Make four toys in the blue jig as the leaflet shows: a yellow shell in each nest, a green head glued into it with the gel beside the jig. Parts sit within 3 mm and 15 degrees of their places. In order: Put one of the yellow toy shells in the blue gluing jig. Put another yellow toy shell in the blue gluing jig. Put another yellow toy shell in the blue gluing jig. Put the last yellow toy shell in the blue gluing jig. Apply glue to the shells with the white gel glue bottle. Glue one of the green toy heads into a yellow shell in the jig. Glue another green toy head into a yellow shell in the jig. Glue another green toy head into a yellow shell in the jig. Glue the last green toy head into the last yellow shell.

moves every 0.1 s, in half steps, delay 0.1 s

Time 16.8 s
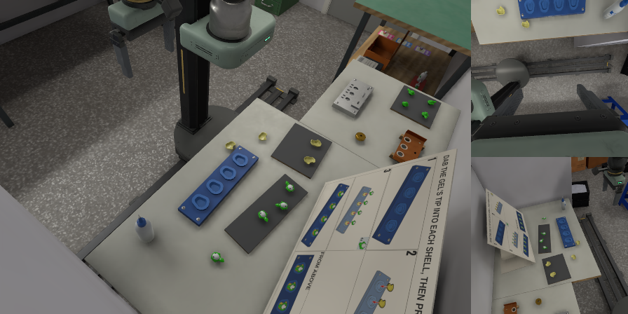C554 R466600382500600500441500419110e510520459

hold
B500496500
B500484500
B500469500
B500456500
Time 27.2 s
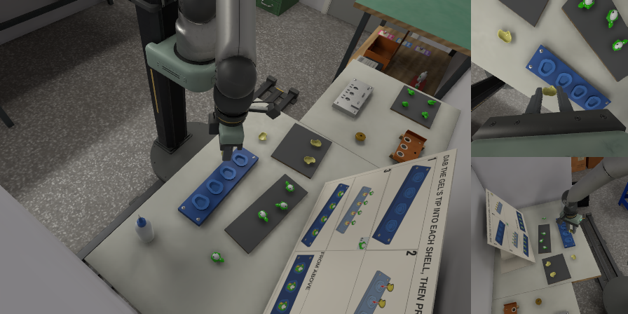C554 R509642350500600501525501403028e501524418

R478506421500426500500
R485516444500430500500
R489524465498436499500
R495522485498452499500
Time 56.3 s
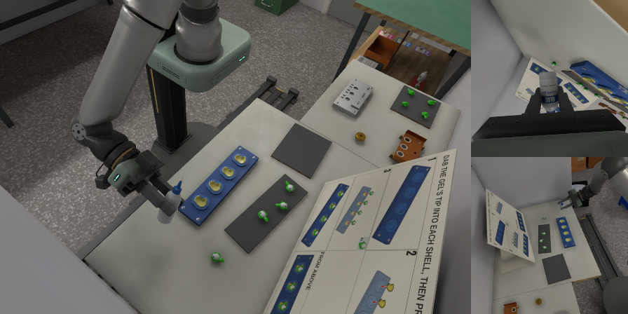C554 R490633316576534444520570569029e489546391

R566496545437466557500e552466534
R564498544438464556500e549470535
R563500546437462557500e549470539
R567500548436462559500e548470544
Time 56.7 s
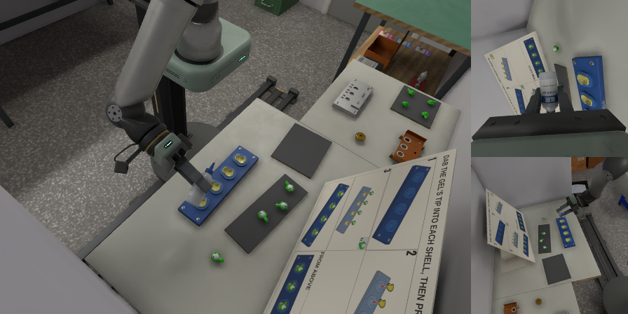C554 R505632326574540446469591526029e500538399

R565502547437460557500e548472544
R565504547438458556500e547478543
R565506547438456556500
R567506548438454556500
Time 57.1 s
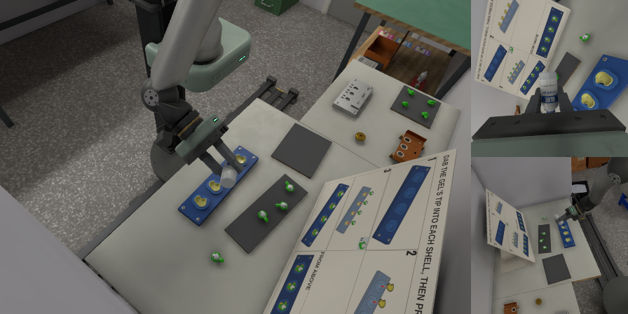C554 R519633336572547448433568469029e511533409

R564508544440454555500
R559510541444456553500
R547516534451462545500
R532518524459468536500
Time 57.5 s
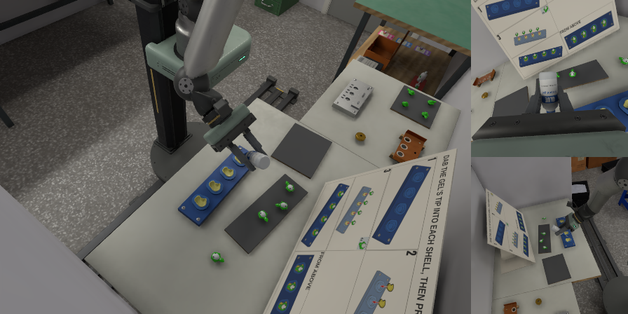C554 R532635345568553450433518428029e519530418

R516518512474480524500
R505514503488490512500
R500508500495496504500
hold
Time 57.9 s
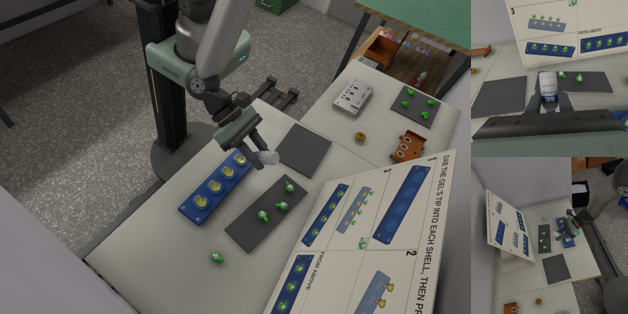C554 R534639347567555450440500420029e523531418

hold
hold
R500504500
R500510500
R500512500
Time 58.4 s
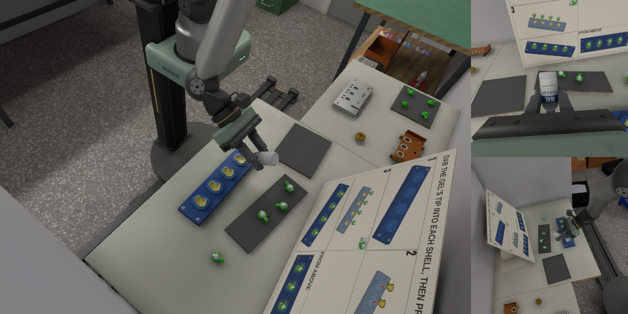C554 R534640347567554450440500420029e523532417

R500512500
R500512500
R500508500
hold
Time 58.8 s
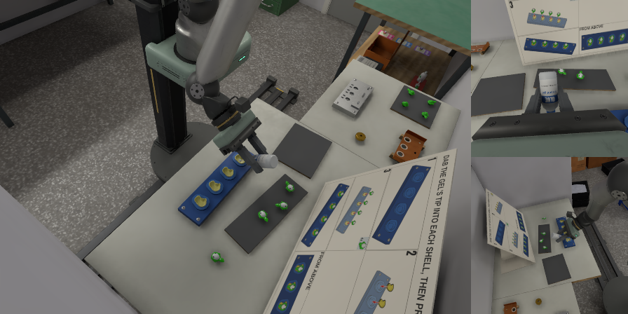C554 R534642347567554450440500420029e524534416

hold
hold
R500490500
R498480499
R492480490
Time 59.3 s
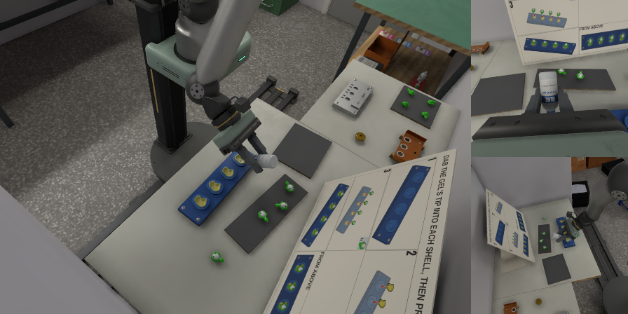C554 R534640347567554450440500420029e523532417

R485484479
R476490467
R468498460
R474506463
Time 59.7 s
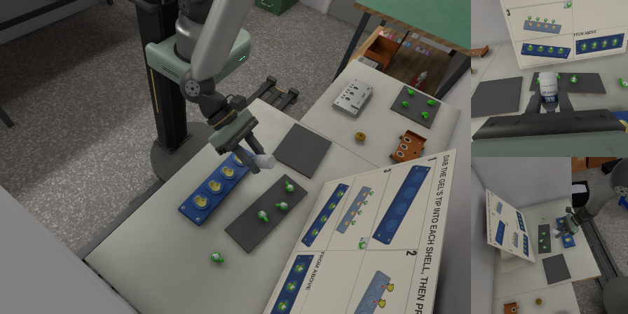C554 R530637341567554450440500420029e521533414

R481512474
R489516487
R498518496
R500514500
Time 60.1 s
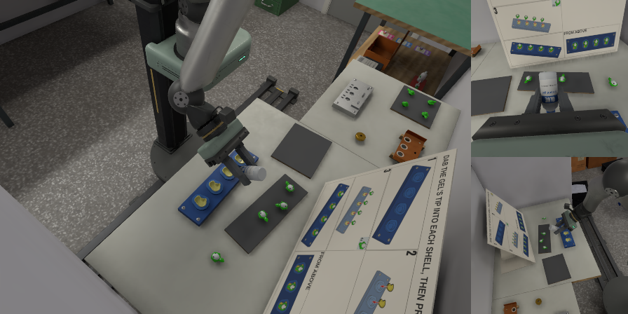C554 R526640337567555450440500420029e521537409

R500508500
hold
hold
R500490500
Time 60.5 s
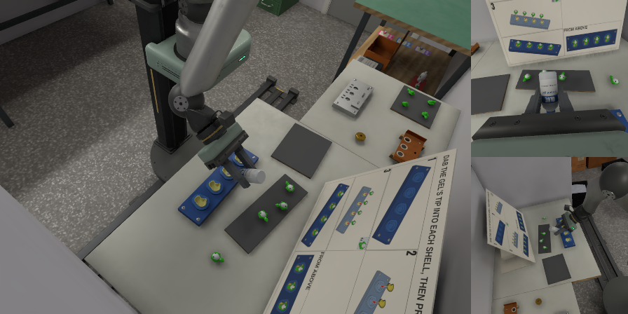C554 R526642337567554450440500420029e521538408

R498480499
R492480490
R485484479
R476490467
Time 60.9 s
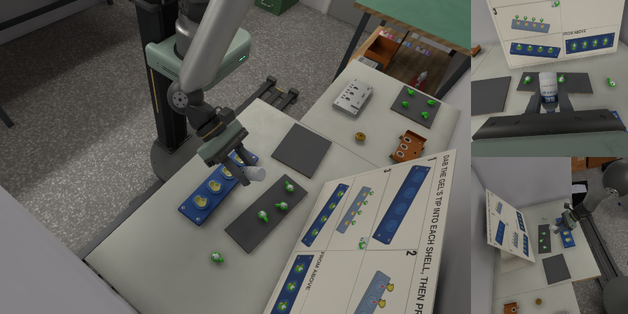C554 R525638335567554450440500420029e520536409

R471498459e496522472
R474508463
R481512474
R489514487
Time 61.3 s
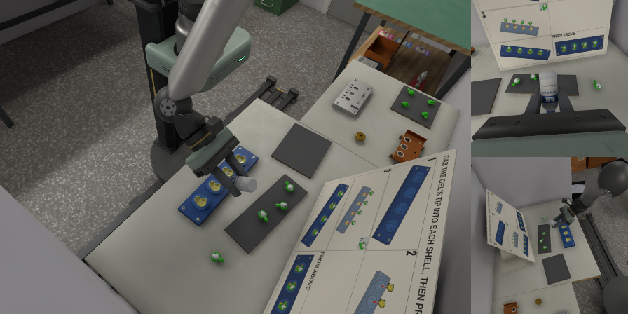C554 R519639327567555450440500420029e519541404

R498516496
R500514500
R498510499
hold
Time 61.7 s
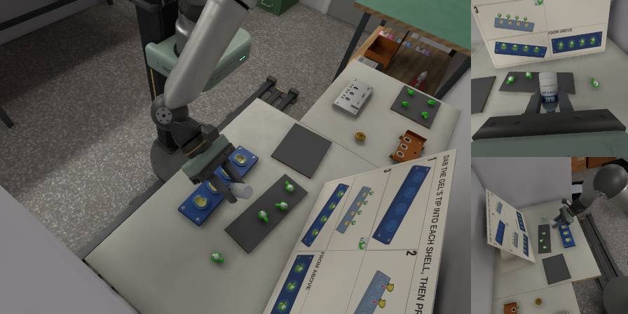C554 R519642326567554450440500420029e519543401

hold
hold
R500490500
R498480499
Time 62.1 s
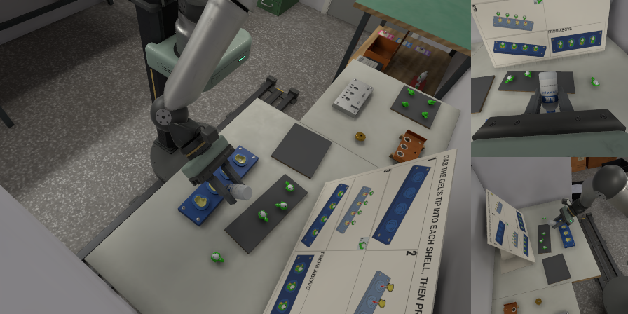C554 R519641326567554450440500420029e519542402

R494478491
R485482479
R474490465
R470498458
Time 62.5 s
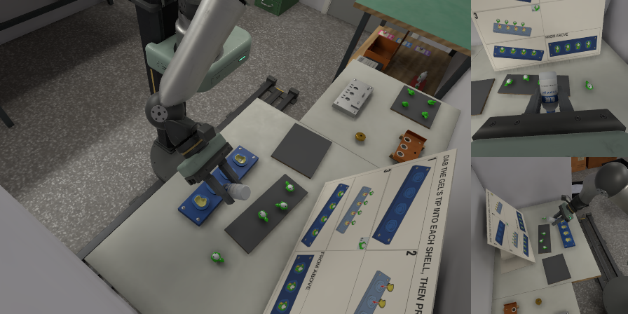C554 R515637322567554450440500420029e517542401

R473506464
R480512476
R491516488
R498518496
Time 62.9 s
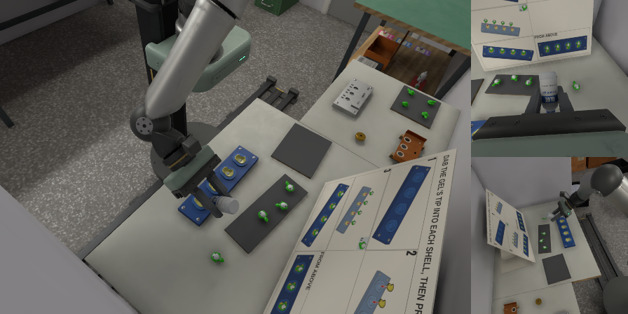C554 R511640316567555450440500420029e514546396

R501512498
R500508500
hold
R500502500
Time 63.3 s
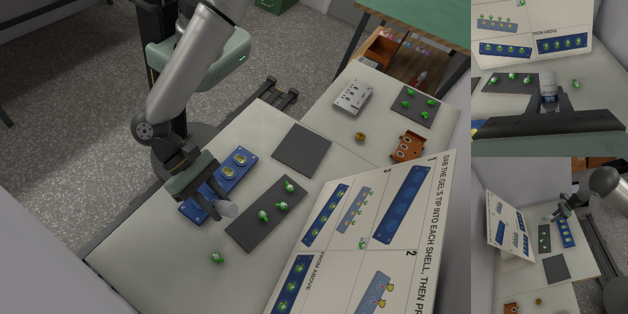C554 R511642316567554450440500420029e514548395

hold
hold
R500494500
R500486500
R497474501504502498500
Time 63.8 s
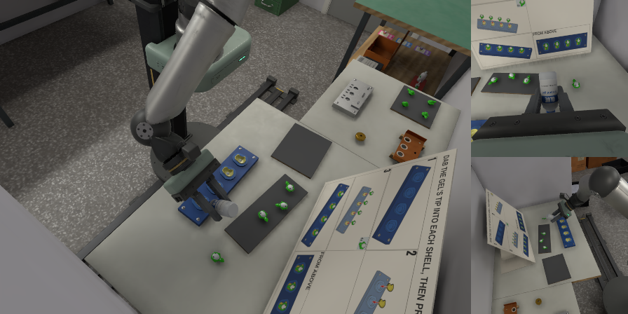C554 R511641316567554450440500420029e514547395

R494468499510506492500
R486472496521516480500
R478480494533526469500e480498495
R471486489545536457500
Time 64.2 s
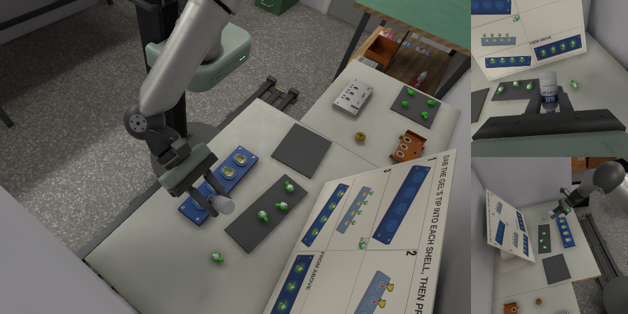C554 R508635315569552450432522429029e511544396

R467492489553542452500
R463492487555542449500
R465492488555540449500
R462496489556540450500
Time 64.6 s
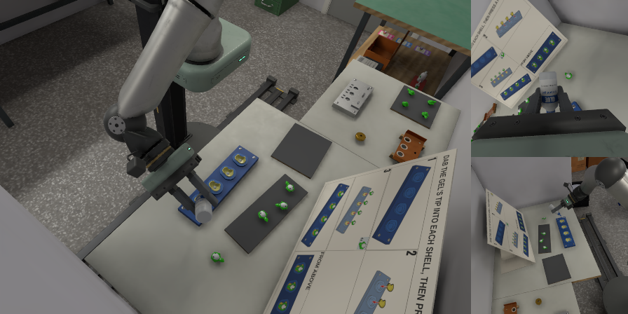C554 R500633312572547448434569471029e502545393

R464496490557538448500e467510485
R465498488557536448500e468514483
R465502488557536448500e464514483
R462500489560536445500e462512486
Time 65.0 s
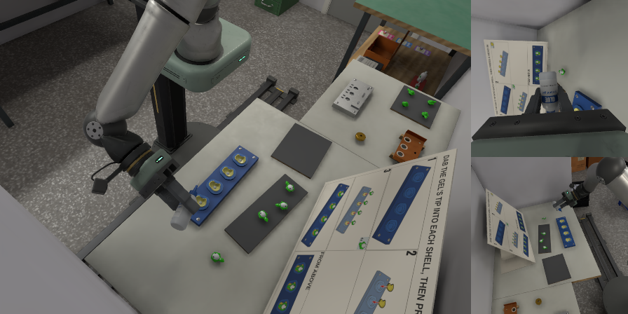C554 R492633310574541446466591523029e494547390

R462500489562536444500e462514486
R463504487561534446500
R465506488558530447500
R464508490560528445500
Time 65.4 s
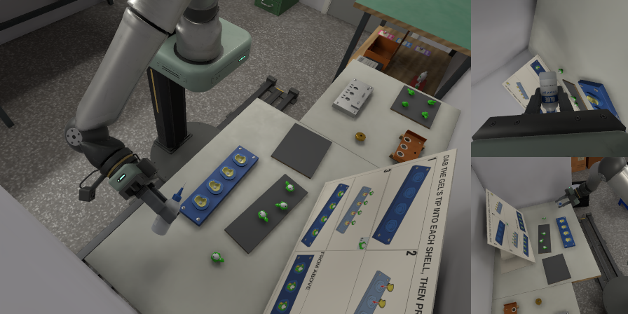C554 R484633307576534445515574566029e485551387

R464510490561528446500
R465510488561526446500e466524486
R467512489557526448500
R471520489548522457500
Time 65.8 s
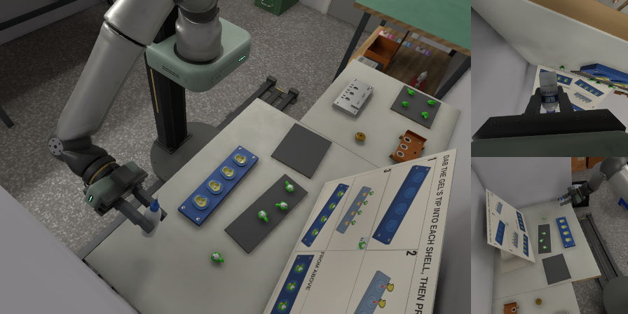C554 R476636305577528443551524582029e477556384

R478524494536516468500
R489530495520508482500
R496532500
R498526499501502498500
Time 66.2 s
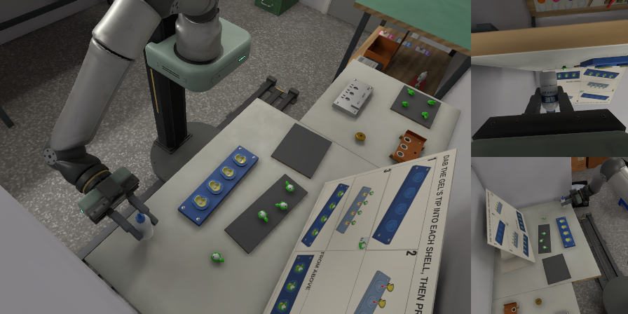C554 R473642304578526443559501580029e472562381

R499518502
R499512502
R500506500
hold
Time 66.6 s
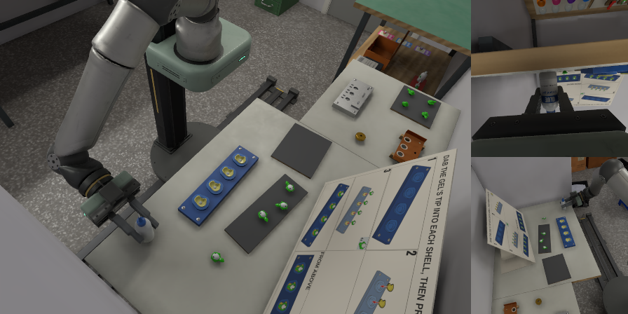C554 R473645304577525442560500580029e472563381

hold
R500500500502500501529
hold
hold
hold
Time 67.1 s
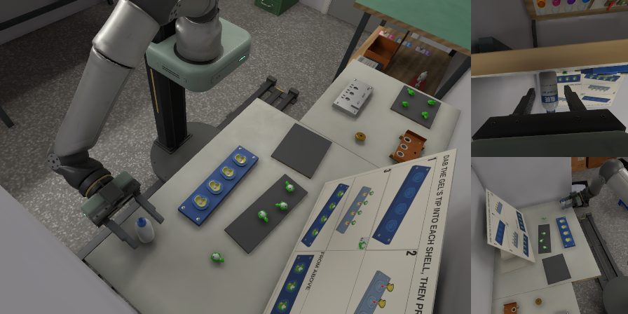C554 R473645304577526442560500580058e472563381

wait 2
R491492506
R483482513
R468470522
R458460530e488476516
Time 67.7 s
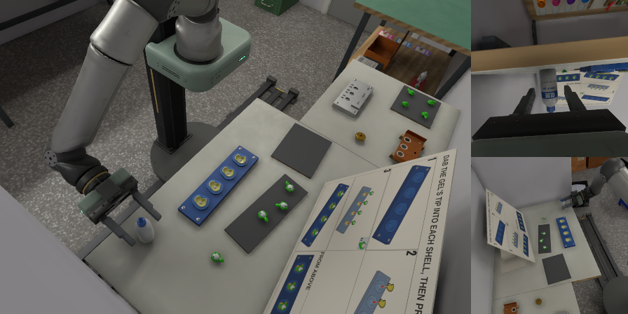C554 R470642306577526442560500580058e470560382

R452452536e486472519
R454452537499498502500e484470523
R467458534498496508500e494468522
R490468527496492518483
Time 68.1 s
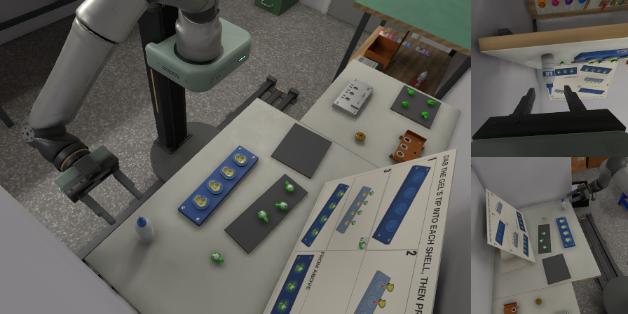C554 R460632314577527442560501580058e468553387

R528486519491486534500
R559502515488480547500
R576508509487476555500
R577508508488474558500
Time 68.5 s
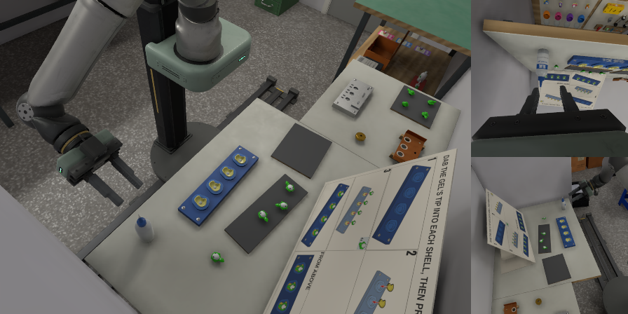C554 R468630318573545449546523586041e481544393

R573510500489472556500
R569510491490468555500
R561510481493464554500e572494516
R552508473495462551500e570508505
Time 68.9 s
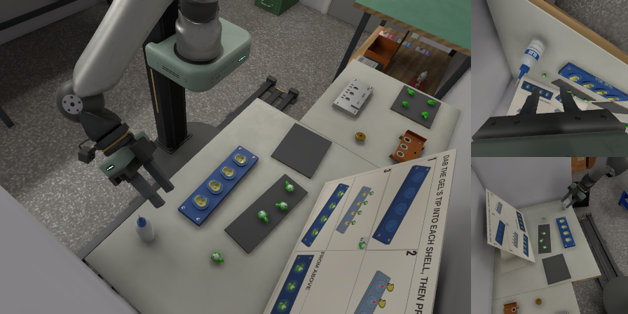C554 R484632317559570460510543590041e498539398

R548508468497460550500
R548508468499456551500
R546508467501456548500
R542506462504454543500
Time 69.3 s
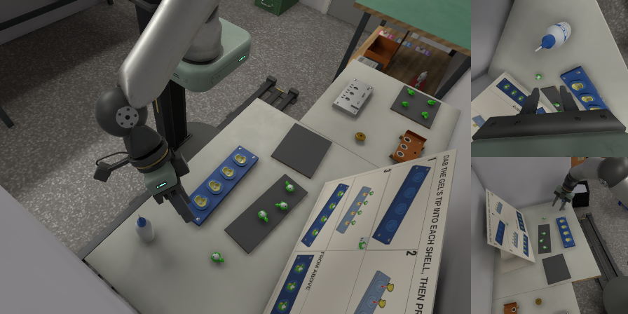C554 R495634310538589475464540585041e511544397

R539506459509452539500
R538506457512450538500
R535508458512452538500
R532510463512456533500
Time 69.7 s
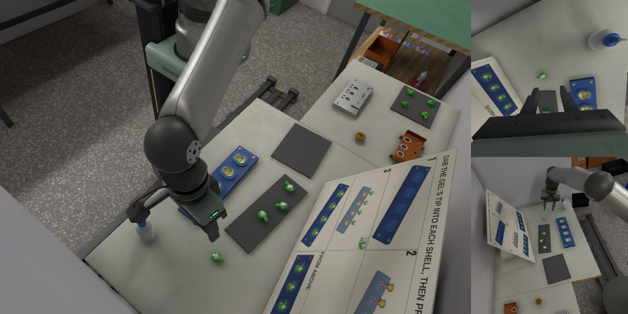C554 R503635301516598492426517566041e518557389

R524522472509468524500
R513532482505480515500
R508540491501490506500
R502542497
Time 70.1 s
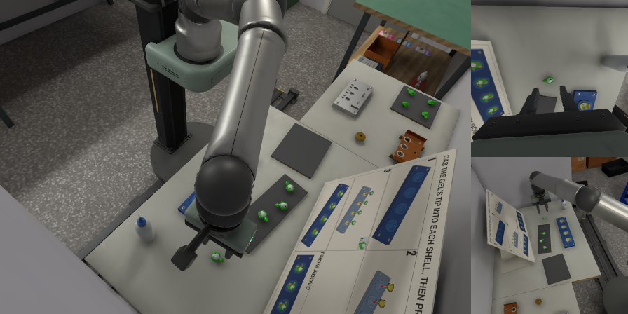C554 R508640296500600500412500548041e520568384

R498534499500500500500e509520496
R500522500e508514498
hold
R499502502
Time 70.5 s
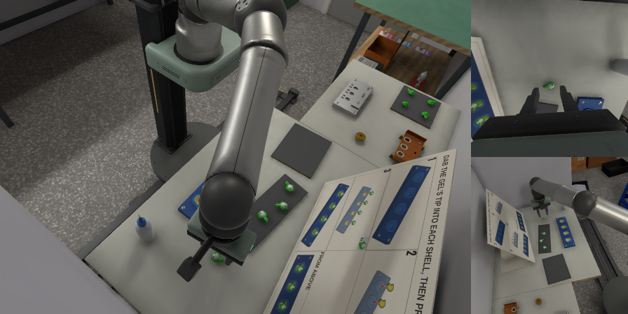C554 R508647295500600500412500548041e521571383

hold
hold
R501508498
R501518498
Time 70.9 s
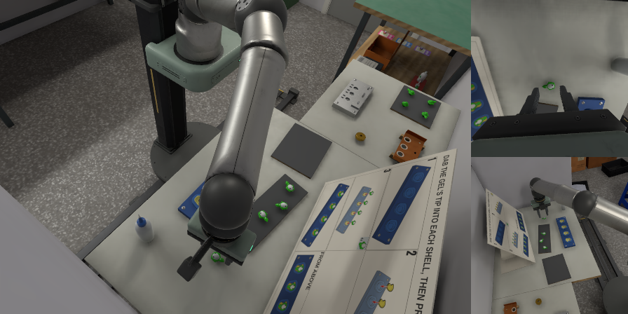C554 R508647295500600500412500548041e521571383

R500524500
R502524501
R502518501
R500510500
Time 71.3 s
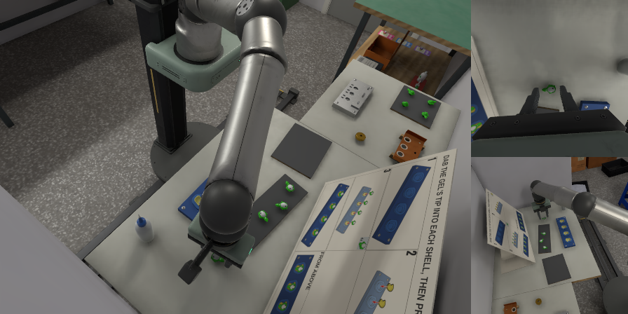C554 R508652295500600500412500548041e522573382

hold
hold
R500500500500502500481
hold
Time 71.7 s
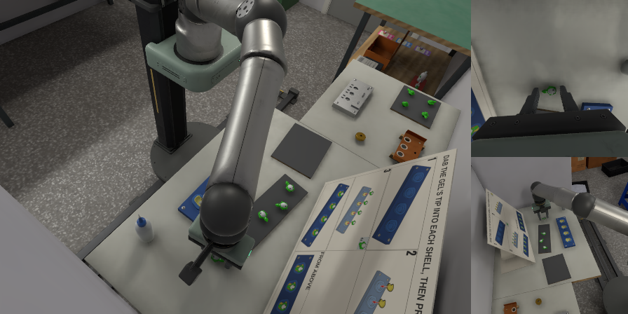C554 R508653295500600500412500548041e522573382

hold
hold
hold
R500500500500500500493
R500500500500500500504
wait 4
R500492500
R500480500
R499466502500498500500
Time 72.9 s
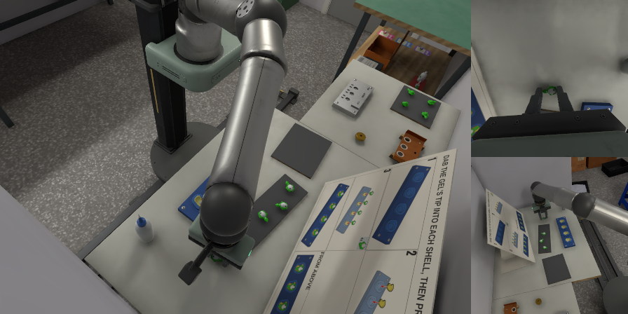C554 R508652295500600500413500549029e522572383

R500456504500494500500
R503458518500478500500
R507470535500458500500
R513484552500436500500
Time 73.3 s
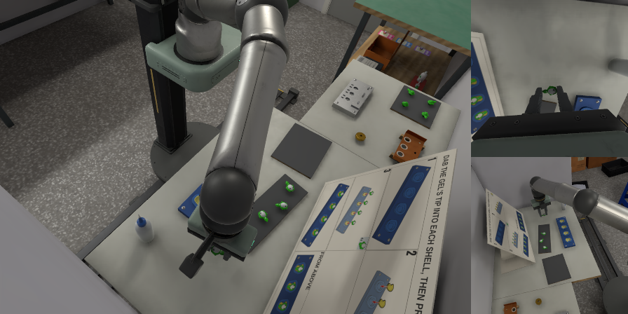C554 R509643298500600500407500537029e522564387

R511494566500422500500e520440548
R513498574502412501500
R515500575502408501500
R513500574502410501500
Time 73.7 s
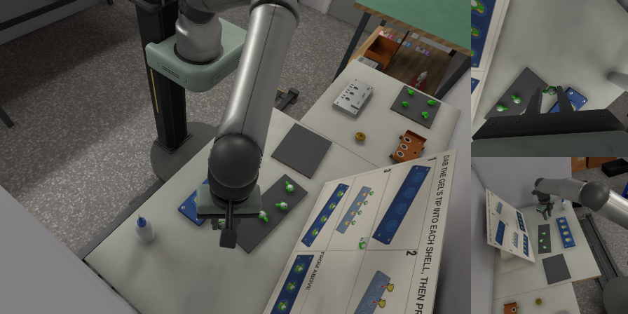C554 R512642313500600500403500476029e525550398

R512498573500412500500
R514498572500412500500
R514500572502412501500e483450546
R514500572502410501500e482454545
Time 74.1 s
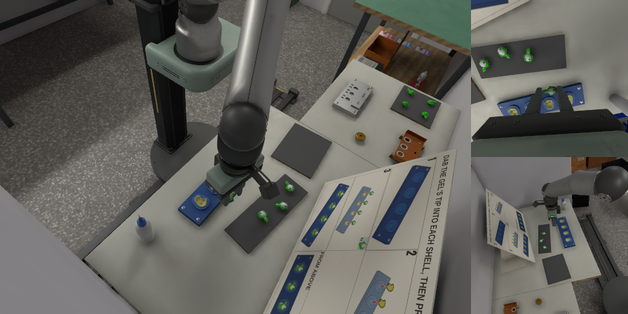C554 R515642329500600500440500420029e521537409

R513500574500408500500e473454547
R513500574500410500500e470458545
R514500572502412501500e469462542
R513502567502412501500e471468536
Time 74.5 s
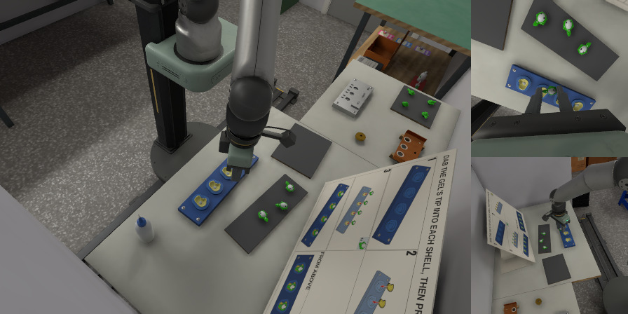C554 R518642346500600500505500400029e515527419

R509506557500414500500e473476528
R506514539501416498500e478486512
R505520522501420498500
R502518508500442500500
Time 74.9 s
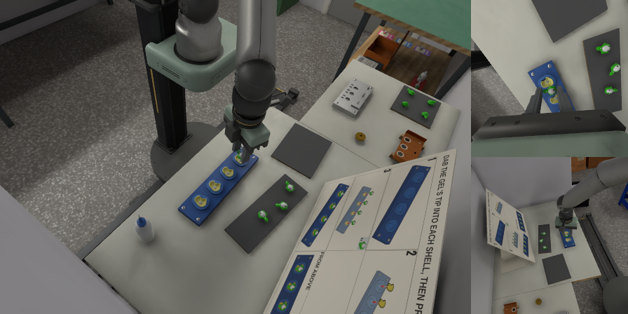C554 R520644357500600500566500425029e510524422

R500512504500464500500
R500506500500482500500
hold
hold
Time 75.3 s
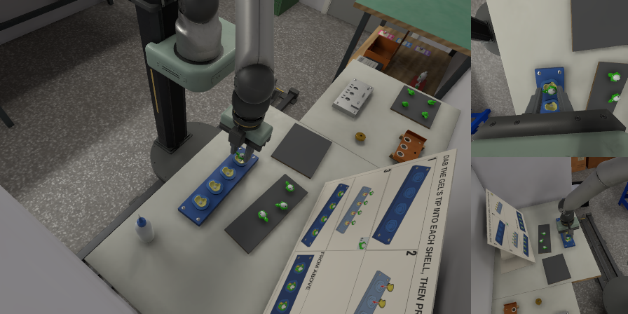C554 R520646357500600500582500443029e509524421

hold
R500504500500500500500
R500508500
R500510500500498500500
R500512500
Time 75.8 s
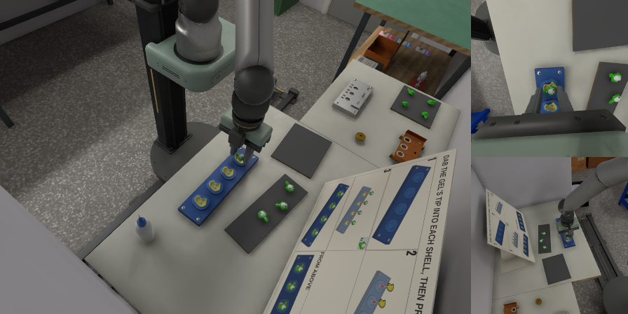C554 R520648357500600500582500443029e509525420

R500510500
R500506500
hold
R500502500
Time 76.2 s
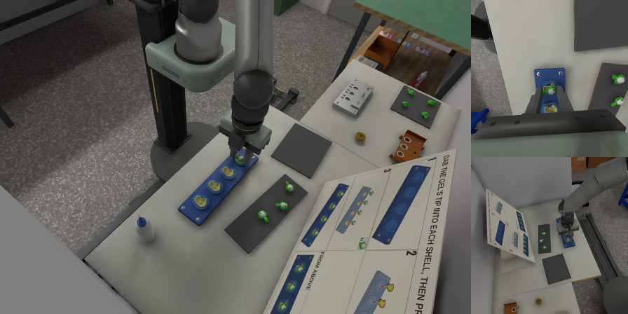C554 R520649357500600500583500444029e510525419

hold
hold
R500502500500500500512
hold
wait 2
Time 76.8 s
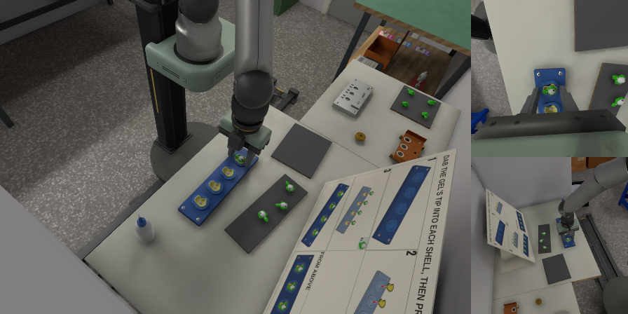C554 R520650357500600500583500444041e510526419

R503492499
R507480497
R508478495500500500460
R504488498
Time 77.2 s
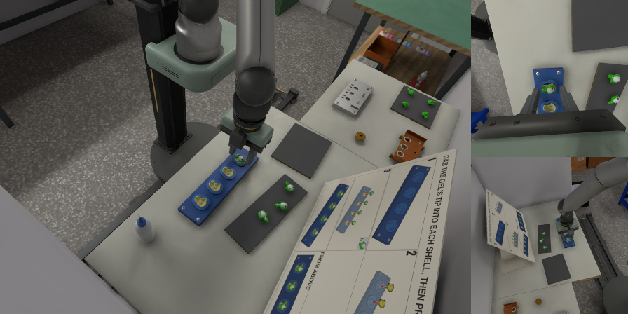C554 R521646357500600500583500444023e509525421

hold
hold
R500504500
R500508500
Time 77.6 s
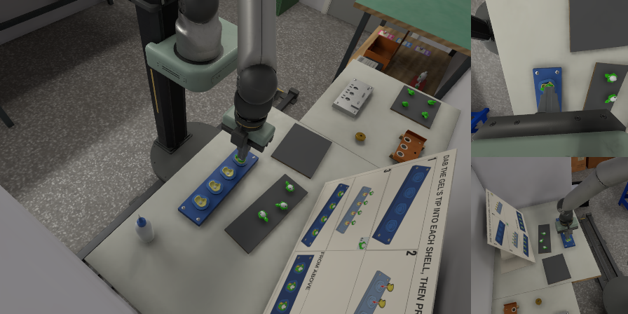C554 R521646357500600500583500444000e509525421

R500510500
R500510500
R500510500
hold
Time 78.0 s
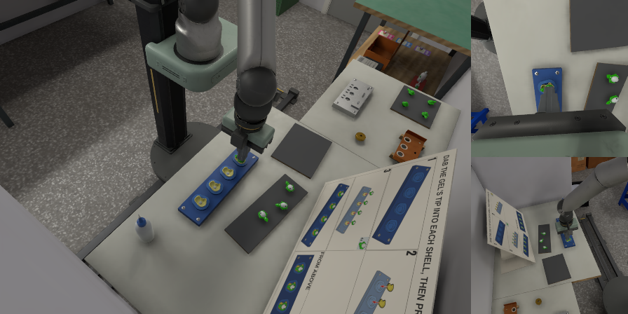C554 R521647357500600500583500444000e510525420

hold
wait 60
R499500502
R501490498
R514476492500504500500
